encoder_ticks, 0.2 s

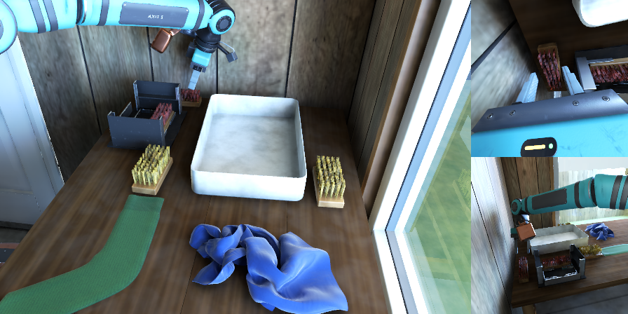R joints -1 18 84 19 87 -141, 800 90 87, -17 32 -93, -65 -75 -14, 49. Base. Camera 264 -859 587, 48 65 -59, 81 -58 3
2031,2253,3004,2261,3042,442,49,0,0,2048

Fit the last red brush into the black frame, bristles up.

2012,2252,3000,2236,3069,474,55,0,0,2048
